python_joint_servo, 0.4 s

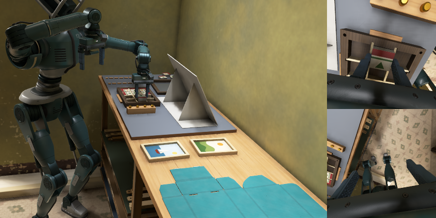R joints 117 35 -86 102 -64 103 -109, 398 -125 1175, 0 0 -100, 0 -100 0, 110. L joints 68 58 -72 114 -101 94 14, 411 253 933, 0 0 -100, -64 -77 0, 47. Torso joints 411. Base. Camera 1409 -1195 1590, -47 80 -38, 84 53 8
right.servo_j([2.039, 0.619, -1.509, 1.787, -1.117, 1.802, -1.904])
right.gripper.move(0.110)
left.servo_j([1.186, 1.018, -1.251, 1.995, -1.757, 1.643, 0.249])
left.gripper.move(0.047)
torso.move(0.411)
base.move(0.000, 0.000, 0.000)

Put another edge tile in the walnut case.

left.servo_j([1.165, 1.016, -1.262, 1.991, -1.778, 1.620, 0.247])
left.gripper.move(0.038)
